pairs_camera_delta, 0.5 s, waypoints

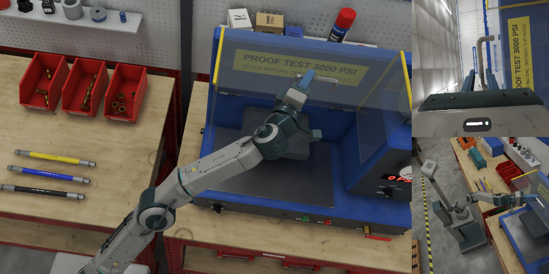R 271 -156 940, 52 -75 41, -4 46 89, 25. Camera 1418, 5 -52 -85

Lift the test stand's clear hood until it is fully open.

position x=-27 y=+35 z=-29 rotation rx=+0.0 ry=+0.1 rz=+0.0
